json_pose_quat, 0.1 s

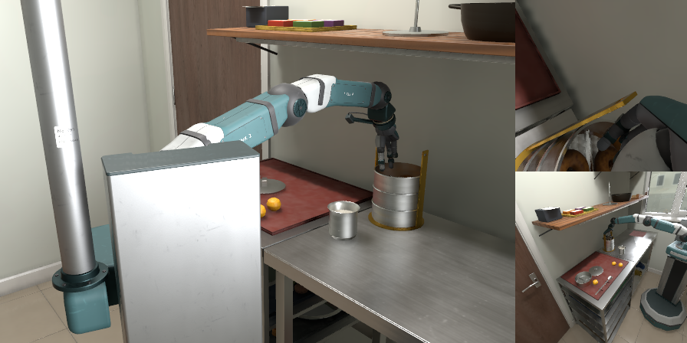R 343 -710 170, -18 5 -98, 54 -83 -15, 34, tips 15 13 124, 15 80 126, 6 44 73. Base. Camera -852 158 636, 89 -34 -32, -36 -93 -2
{"arm": {"position": [0.343, -0.710, 0.170], "rotation": [0.052, -0.953, -0.286, 0.080], "gripper": 0.034, "thumb": [0.015, 0.013, 0.124], "index": [0.015, 0.080, 0.126], "middle": [0.006, 0.044, 0.073]}, "base": [0.000, 0.000, 0.000]}

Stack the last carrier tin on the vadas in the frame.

{"arm": {"position": [0.343, -0.710, 0.182], "rotation": [0.053, -0.953, -0.286, 0.080], "index": [0.015, 0.081, 0.126]}}
